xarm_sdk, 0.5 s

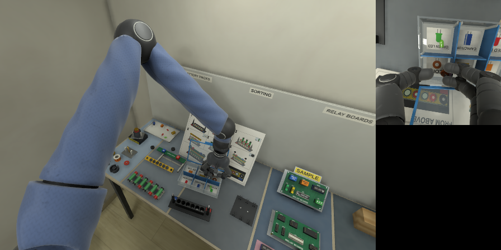R 119 -864 40, 1 1 -100, 91 41 1, 18, tips 0 -21 158, 15 20 161, -15 20 160. Base. Camera -146 -382 845, 53 -54 -65, -71 -70 1
arm.set_servo_cartesian([118.8, -864.2, 40.3, 179.5, -0.2, 114.3])
arm.set_gripper_position(101)
arm.move_thumb(0.0, -20.9, 157.9)
arm.move_index(15.2, 19.8, 160.6)
arm.move_middle(-15.2, 19.6, 160.4)
base.move(0.0, 0.0, 0.0)

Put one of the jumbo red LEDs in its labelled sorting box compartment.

arm.set_servo_cartesian([126.7, -861.4, 78.5, 180.1, 2.1, 114.8])
arm.set_gripper_position(113)
arm.move_thumb(0.0, -22.2, 158.9)
arm.move_index(15.2, 20.6, 160.6)
arm.move_middle(-15.2, 21.1, 160.3)
